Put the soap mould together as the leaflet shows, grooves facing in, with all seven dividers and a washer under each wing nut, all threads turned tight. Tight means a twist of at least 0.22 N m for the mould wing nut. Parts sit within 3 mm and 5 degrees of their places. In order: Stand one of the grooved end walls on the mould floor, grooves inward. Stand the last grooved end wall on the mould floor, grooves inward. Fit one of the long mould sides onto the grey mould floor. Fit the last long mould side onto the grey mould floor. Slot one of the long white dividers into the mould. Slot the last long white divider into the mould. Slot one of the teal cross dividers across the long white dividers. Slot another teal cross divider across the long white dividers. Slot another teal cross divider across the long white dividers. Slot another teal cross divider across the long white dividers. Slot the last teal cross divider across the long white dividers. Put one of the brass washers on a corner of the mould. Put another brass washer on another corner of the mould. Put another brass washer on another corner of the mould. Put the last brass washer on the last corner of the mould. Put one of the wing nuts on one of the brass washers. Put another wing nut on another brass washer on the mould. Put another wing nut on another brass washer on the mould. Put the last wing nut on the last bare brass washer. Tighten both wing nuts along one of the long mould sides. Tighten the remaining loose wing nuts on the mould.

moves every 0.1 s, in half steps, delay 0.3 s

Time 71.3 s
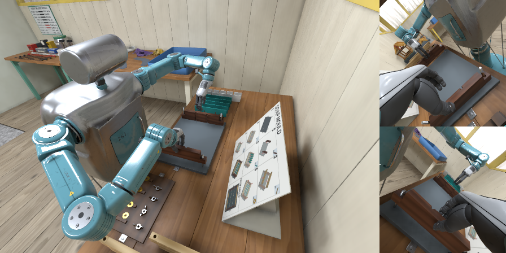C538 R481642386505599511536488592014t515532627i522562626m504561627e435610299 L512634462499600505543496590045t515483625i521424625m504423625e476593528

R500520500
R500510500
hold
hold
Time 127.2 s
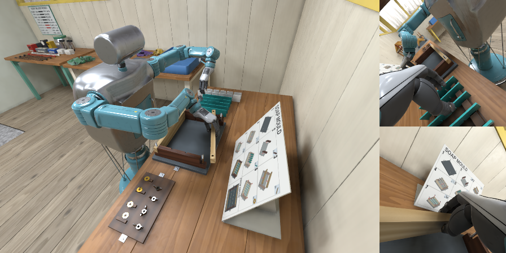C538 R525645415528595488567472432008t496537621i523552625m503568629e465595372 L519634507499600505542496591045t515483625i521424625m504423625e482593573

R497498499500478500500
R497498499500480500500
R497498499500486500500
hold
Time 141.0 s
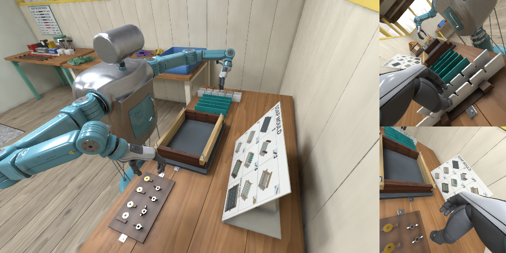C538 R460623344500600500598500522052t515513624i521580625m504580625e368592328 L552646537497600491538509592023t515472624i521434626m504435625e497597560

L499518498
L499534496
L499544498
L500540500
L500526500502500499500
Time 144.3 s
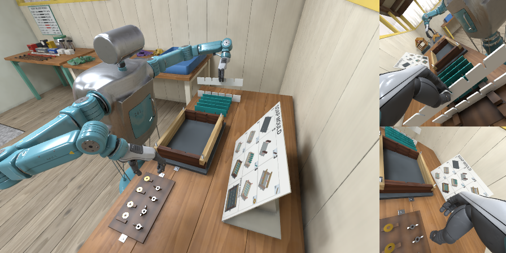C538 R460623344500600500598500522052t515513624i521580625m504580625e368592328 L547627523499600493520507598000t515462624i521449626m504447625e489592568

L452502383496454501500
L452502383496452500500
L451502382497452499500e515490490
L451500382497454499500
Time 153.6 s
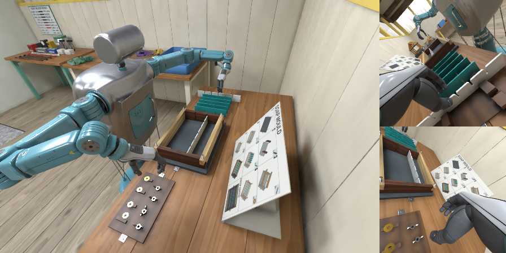C538 R460623344500600500598500522052t515513624i521580625m504580625e368592328 L548646527497600492538509592023t515472624i521434626m504434625e494596563

L497546499
L500542500
L500526500
hold
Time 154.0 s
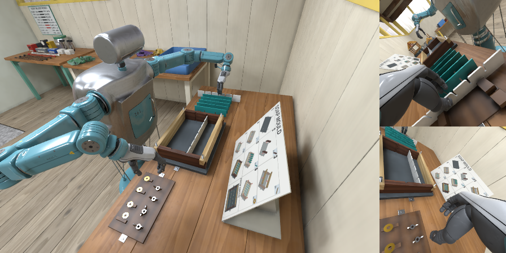C538 R460623344500600500598500522052t515513624i521580625m504580625e368592328 L548652527497600492538508592023t515472624i521434626m504434625e494598563

hold
hold
Lt500495500i500506500m500504500
hold
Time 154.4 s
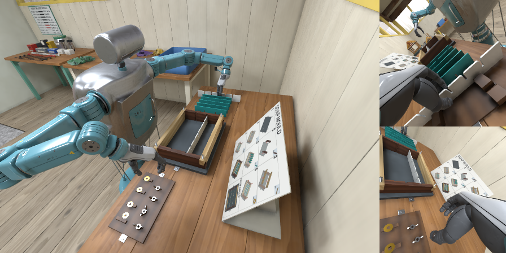C538 R460623344500600500598500522052t515513624i521580625m504580625e368592328 L548655527497600492538508592023t515472624i521434626m504434625e494599563

Lt500495500i500507499m500504500
Lt500495500i500507499m500505500
Lt500496500i500506500
Lt500496500m500505500
Lt500495500i500505500m500505500
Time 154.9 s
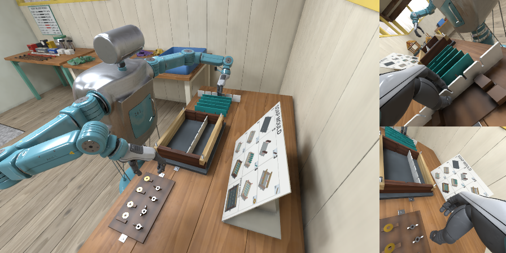C538 R460623344500600500598500522052t515513624i521580625m504580625e368592328 L548655527497600492538508592012t515467624i521441625m504438625e494599563

Lt500495500i500505500m500505500
Lt500500499i500501500m500505500
Lt500498499i499503499m500501500
Lt500492497i499507497m500501499
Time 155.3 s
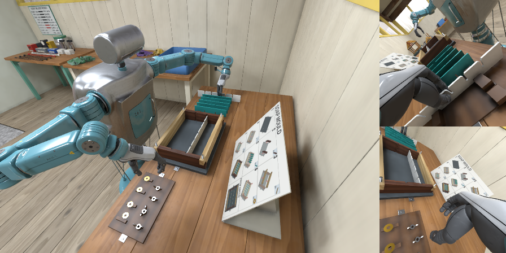C538 R460623344500600500598500522052t515513624i521580625m504580625e368592328 L548655527497600492538508592003t515463625i522446626m504444625e494599563

Lt501484495i499507497m500502498
Lt502480494i499508497m500503498
hold
L500494500t502483494i499508496
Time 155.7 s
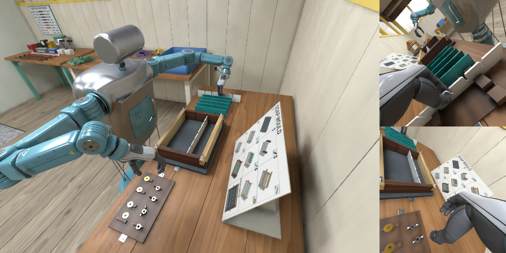C538 R460623344500600500598500522052t515513624i521580625m504580625e368592328 L548655527497600492538508592001t515464625i521449626m504447625e494599563

L500482500
L500464500e497482503
L500442500
L500424500
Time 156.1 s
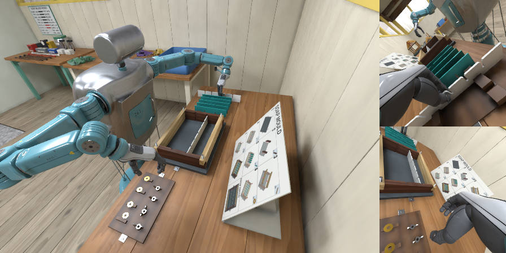C538 R460623344500600500598500522052t515513624i521580625m504580625e368592328 L548654527497600492538508592000t515462625i520449626m504447624e494598563

L501416497
L510416486501496502500
L525422463500486500500
L542444435500476500500
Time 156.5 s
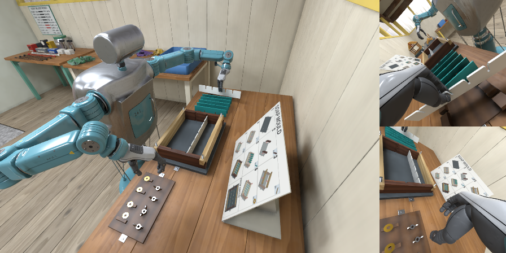C538 R460623344500600500598500522052t515513624i521580625m504580625e368592328 L548642527497600492538508592000t514463625i520450625m504447625e494594564

L557470412500468500500e530484461
L560492398500460500500e530488461
L553498390500456500500e527492464
L527500385500454500500e511496483
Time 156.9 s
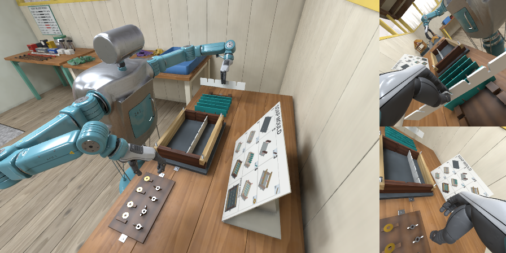C538 R460623344500600500598500522052t515513624i521580625m504580625e368592328 L554628517498600492526508596000t514463625i520450625m504447625e499590558

L491502384499450498500e492494512
L451502392499450498500t504483494i500506497m500504498
L422500407497454499500
L404500416497458499500
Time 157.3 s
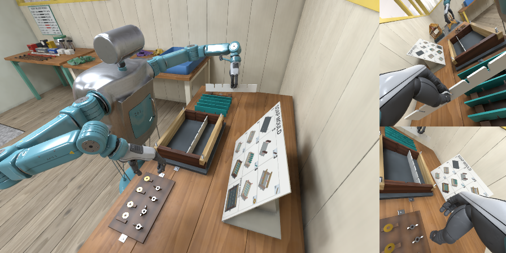C538 R460623344500600500598500522052t515513624i521580625m504580625e368592328 L563627495500600493495507600000t514463625i520450625m504447625e502588554

L400500420497460499500
L398500421497460499500
L400500422498460501500e511478483
L400500422498460501500e526472460
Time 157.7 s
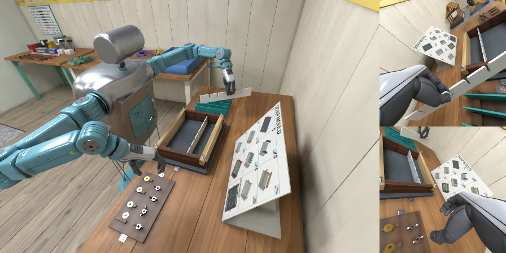C538 R460623344500600500598500522052t515513624i521580625m504580625e368592328 L544628474504600493461507592000t514463625i521450625m504447624e497587560

L401498420498460501500e540468436
L401500420498458501500e550464411
L402498421498458501500e552460378
L402498421498460501500e547458352
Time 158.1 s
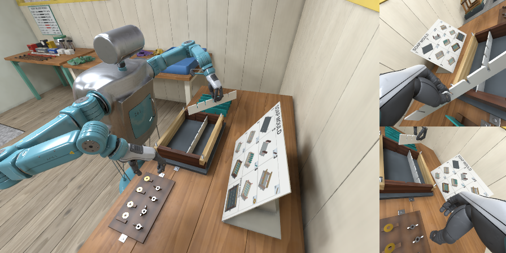C538 R460623344500600500598500522052t515513624i521580625m504580625e368592328 L524628457506600494437508577000t514463625i521450625m504447624e501581552

L402500421499460503500e534458329
L407504424498460501500e514458322
L415510432500464500500
L433520448500474500500
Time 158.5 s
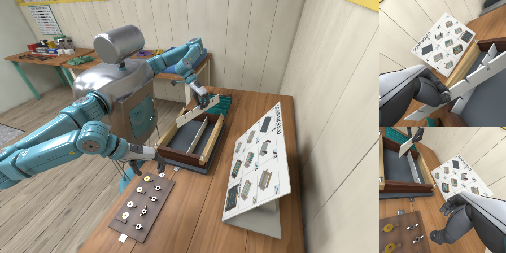C538 R460624344500600500598500522052t515513624i521580625m504580625e368593328 L506628443507600495420509559000t514463625i521450625m504447624e511573524

L462534472500486500500
L486532490498494501500
L497516497
hold
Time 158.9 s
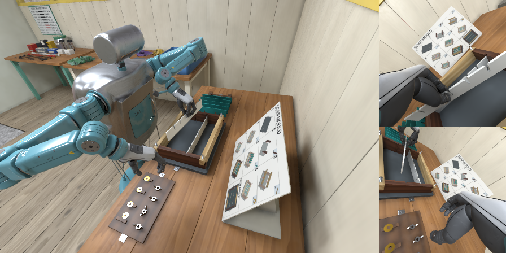C538 R460623344500600500598500522052t515513624i521580625m504580625e368592328 L490631431508600497409509540000t514463625i521450625m504447624e510570496

L500500500
hold
hold
hold
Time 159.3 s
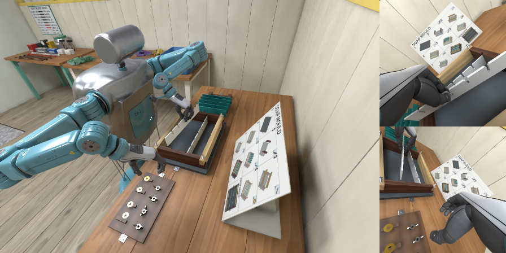C538 R460623344500600500598500522052t515513624i521580625m504580625e368592328 L489634430508600496408509538000t514463625i521450625m504447624e510572495

L502502499504492505500
L504504499505484509500
L503504497506478511500
L503506497506480511500
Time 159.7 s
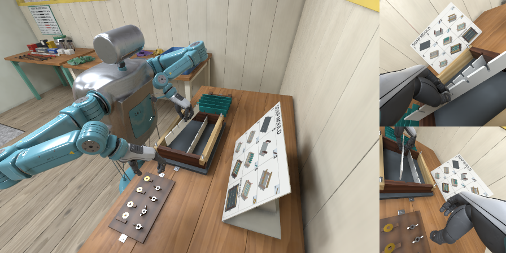C538 R460623344500600500598500522052t515513624i521580625m504580625e368592328 L490634430508600497408508538000t514463625i521450625m504447624e510572495

L504512499505486507500t505482494i500505498
L502514499
L499510498
L498506494
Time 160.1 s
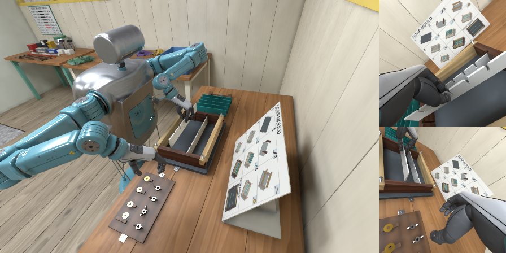C538 R460623344500600500598500522052t515513624i521580625m504580625e368592328 L490635430501600502403500525000t514463625i521450625m504447624e510574492

L499506496498500501500
L500506500496500501500
L501508504496500501500
L501508504496500501500
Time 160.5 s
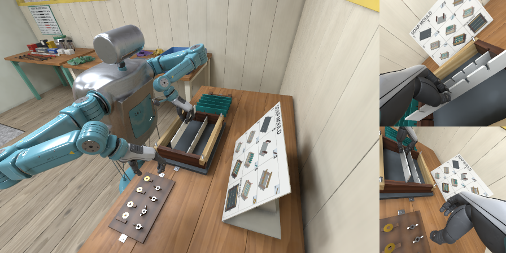C538 R460623344500600500598500522052t515513624i521580625m504580625e368592328 L490637429500600502403500524000t515463625i521450625m504447624e510575491

hold
hold
hold
hold
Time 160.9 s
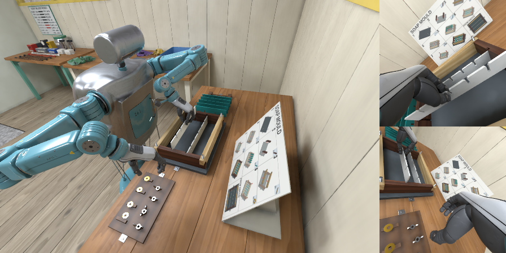C538 R460623344500600500598500522052t515513624i521580625m504580625e368592328 L490639430499600499403499524000t515463625i521450625m504447624e511576492

hold
L500506500
L500514500503500501500
L500520500
L500526500e500506494
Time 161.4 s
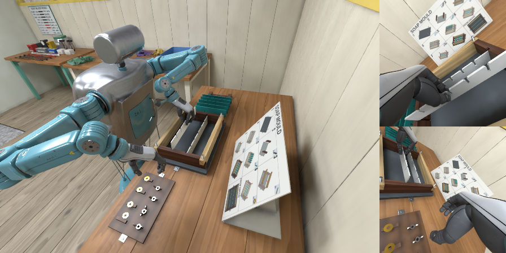C538 R460623344500600500598500522052t515513624i521580625m504580625e368592328 L490639430499600499403499524000t515463625i521450625m504447624e511576492

L501532502
L500536500
L500536500
L500532500
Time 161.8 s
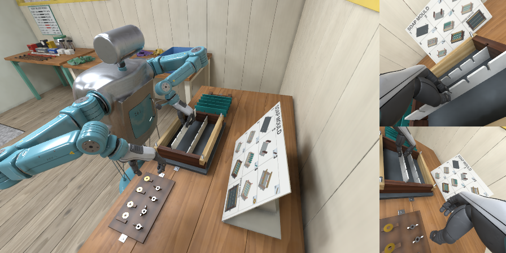C538 R460623344500600500598500522052t515513624i521580625m504580625e368592328 L490644430499600500403499524000t515463625i521450625m504447624e511578491

L500524500
L500518500
hold
hold
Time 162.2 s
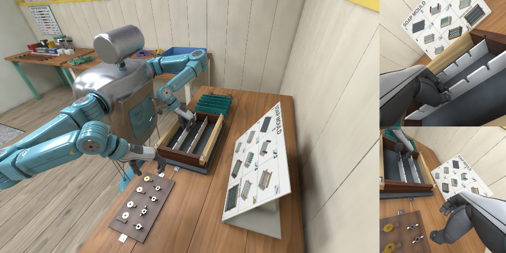C538 R460623344500600500598500522052t515513624i521580625m504580625e368592328 L490651430498600501403498524000t515463625i521450625m504447624e511583490

hold
hold
hold
Lt502491497i500502499m500503499
Lt500501500i500499500m500501500
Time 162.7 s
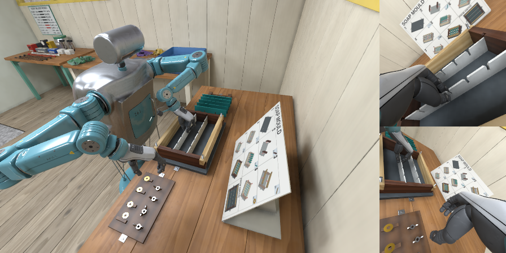C538 R460623344500600500598500522052t515513624i521580625m504580625e368592328 L490652430499600500403499524000t515463625i521450625m504447624e511583490

L500500500m500499500
Lt500501500i500498501m500498500
Lt500501500i500497501m500497500
Lt501502500i500496501m500496500
Lt501507499i500491499m500491500
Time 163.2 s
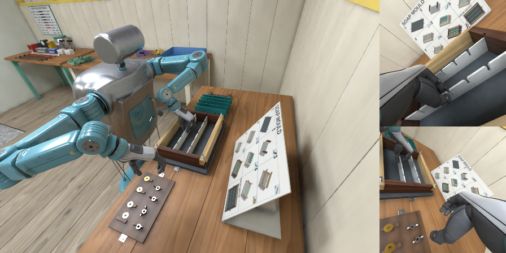C538 R460624344500600500598500522052t515513624i521580625m504580625e368592328 L490652430499600500403498524002t514465625i521450625m504446625e511583490

Li500484500
Lt500503499i500489499m500495500
Lm500499501
L500494500t500501500i500497500m500498501
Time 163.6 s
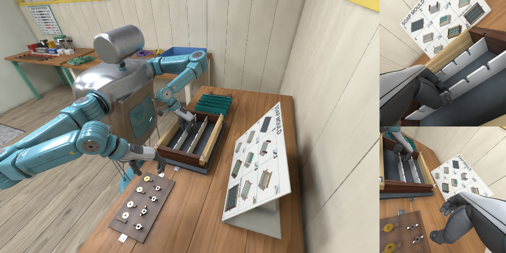C538 R460623344500600500598500522052t515513624i521580625m504580625e368592328 L490652430498600500403498524015t515470625i521443626m504438624e511583490

L500478500i500498500
L501456502m500498500
L507432506500504500500
L521420516500510500500e500448551
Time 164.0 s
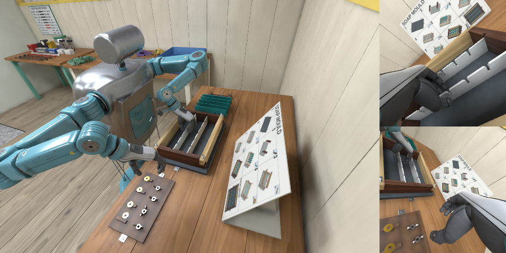C538 R460623344500600500598500522052t515513624i521580625m504580625e368592328 L490650430498600500403498524022t515472624i521435626m504435625e511582490

L548432537497522499500
L574456560497534499500
L592480574497544499500
L598494579499548498500
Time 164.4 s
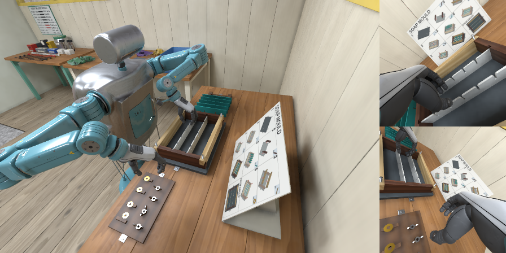C538 R460623344500600500598500522052t515513624i521580625m504580625e368592328 L497635435499600499406499534023t515472624i521434626m504434625e512574501

L599500580499548498500
L601500582497548499500e450530645
L601500582497548499500
L601500582497548497500
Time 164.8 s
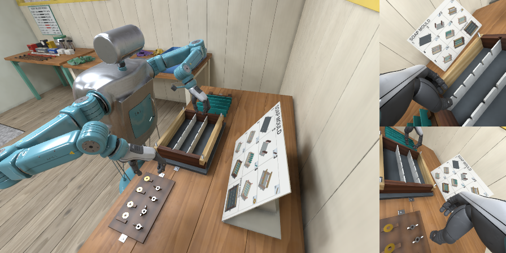C538 R460623344500600500598500522052t515513624i521580625m504580625e368592328 L514633449499600499420500560023t515472624i521434626m504434625e509579537

L600500580499548496500
L601500582499550496500
L601500582499550496500
L594500584497552497500
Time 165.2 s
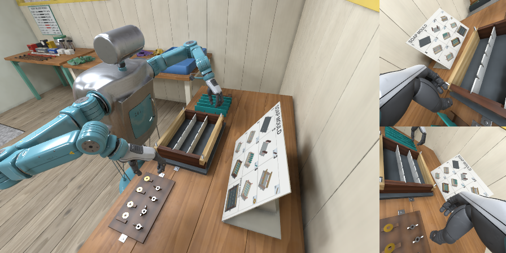C538 R460623344500600500598500522052t515513624i521580625m504580625e368592328 L535633466499600497444502583023t515472624i521434626m504434625e499585556

L576500595497556497500
L547500608497560497500
L504500614497560497500e490506512
L466500613497558499500
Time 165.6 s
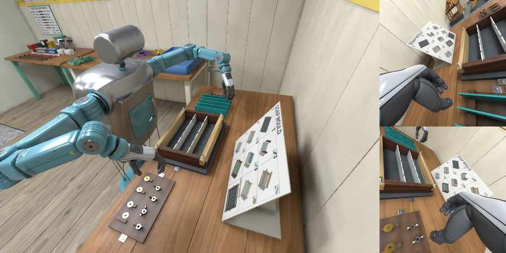C538 R460623344500600500598500522052t515513624i521580625m504580625e368592328 L555633486499600494483505598023t515472624i521434626m504434625e499589558

L441500610498554501500
L433510600500548500500
L442534579500538500500
L458554554501526502500
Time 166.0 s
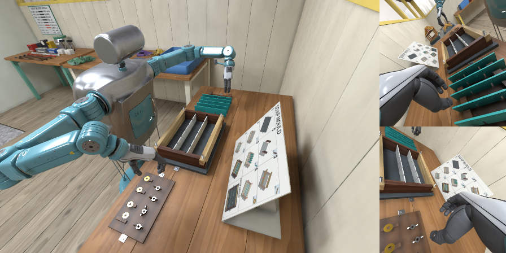C538 R460623344500600500598500522052t515513624i521580625m504580625e368592328 L550633507498600492518508598023t515472624i521434626m504434625e495591562

L478560527501514502500
L491548510
L499524503
L500508500
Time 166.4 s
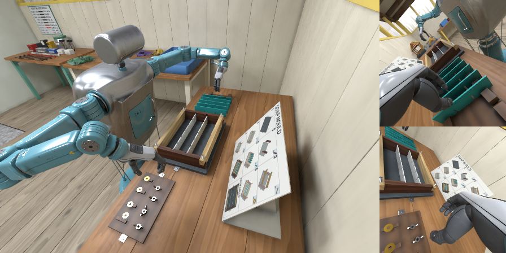C538 R460623344500600500598500522052t515513624i521580625m504580625e368592328 L541642519497600491537509593023t515472624i521434626m504434625e489594568

hold
hold
hold
L499518498
L499536498502502499500
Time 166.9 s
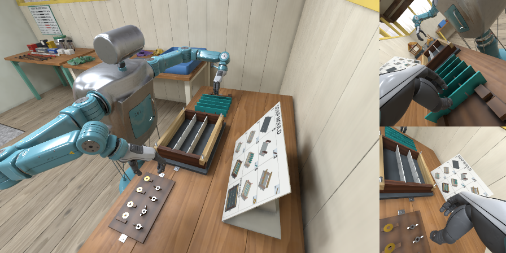C538 R460623344500600500598500522052t515513624i521580625m504580625e368592328 L541645519496600492537509592023t515472624i521434626m504434625e489595568

L499546498
L500542500
L498526501
hold
